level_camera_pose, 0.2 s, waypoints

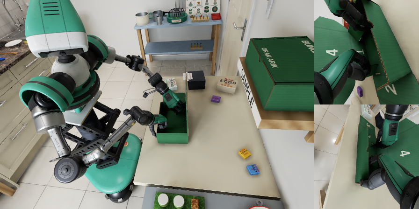R -74 726 563, 10 98 -17, 55 9 83, 66, tips 16 19 124, 24 101 125, 6 100 125, -10 40 66, -22 39 59. L 39 734 722, 49 84 24, -28 -10 95, 0, tips 15 -39 123, 23 -53 125, 5 -50 125, -10 -43 56, -22 -42 51. Base. Camera 784, -8 69 72, 99 11 0
R481681391510598483555509583066t500500500i500500500m500500500r500500500l500500500 L510683430549584524472490595000t500500500i500500500m500500500r500500500l500500500 B500500500

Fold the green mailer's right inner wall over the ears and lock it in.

R483682390510598481546513588051t499507499i499497501m500501501r500500499 L510685431549584524472489595000t505469484i497513494m500512493l501500500
